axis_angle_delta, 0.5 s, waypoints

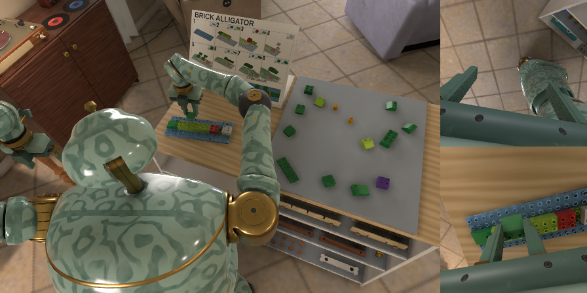R 634 -15 66, -1 0 -100, -21 -98 0, 30. L 335 354 196, 0 0 -100, 0 -100 0, 110. Base. Camera -67 -242 857, 56 11 -82, 5 -99 -11

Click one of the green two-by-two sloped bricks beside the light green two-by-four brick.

right position: 0.7 1.8 -2.8; rotation: 0.16 -0.21 0.97 1.9; gripper: 0.0
left position: 0.0 0.0 0.0; rotation: -0.89 -0.45 0.08 0.1
base: 0.0 0.0 0.0
